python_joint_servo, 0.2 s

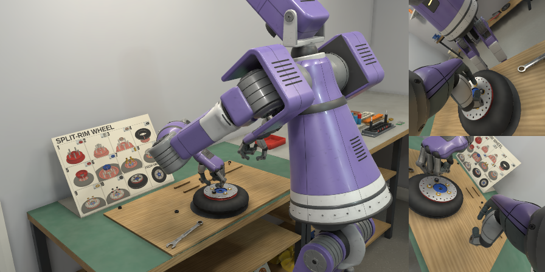R joints 68 70 -90 130 30 -46 50, 356 -176 122, 0 0 -100, 87 50 0, 12, tips 18 27 106, 17 66 108, 6 43 74, -10 40 66. L joints 64 23 -69 81 93 -97 -115, 355 38 91, 1 -14 -99, 97 24 -2, 9, tips 17 -30 106, 18 -64 108, 6 -43 74, -10 -40 66. Torso joints 516. Base. Camera -591 967 709, 69 -65 -31, -70 -71 -5
right.servo_j([1.182, 1.223, -1.562, 2.276, 0.521, -0.803, 0.877])
right.gripper.move(0.012)
right.move_thumb(0.018, 0.027, 0.106)
right.move_index(0.017, 0.066, 0.108)
right.move_middle(0.006, 0.043, 0.074)
right.move_ring(-0.010, 0.040, 0.066)
left.servo_j([1.122, 0.398, -1.206, 1.417, 1.615, -1.693, -2.004])
left.gripper.move(0.009)
left.move_thumb(0.017, -0.030, 0.106)
left.move_index(0.018, -0.064, 0.108)
left.move_middle(0.006, -0.043, 0.074)
left.move_ring(-0.010, -0.040, 0.066)
torso.move(0.516)
base.move(0.000, 0.000, 0.000)

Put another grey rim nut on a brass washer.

right.move_index(0.018, 0.067, 0.108)
right.move_ring(-0.010, 0.040, 0.065)
left.servo_j([1.091, 0.467, -1.162, 1.491, 1.621, -1.633, -1.875])
left.move_middle(0.006, -0.044, 0.074)
